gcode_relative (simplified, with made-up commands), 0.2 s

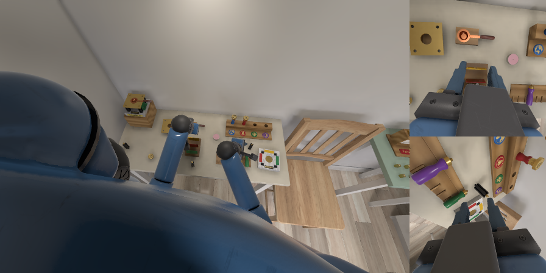R 471 -11 887, 55 -29 -79, 84 23 50, 39. L 453 265 908, 43 8 -90, 21 -98 1, 46. Base. Camera 88 27 1644, 43 19 -88, 41 -91 0

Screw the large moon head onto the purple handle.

T1 G91 G1 X-6.4 Y7.4 Z-5.8 A9.2 B2.6 C-12.6 S38.5
T2 G91 G1 X-30.9 Y36.5 Z-5.6 A-7.3 B1.9 C16.8 S46.3
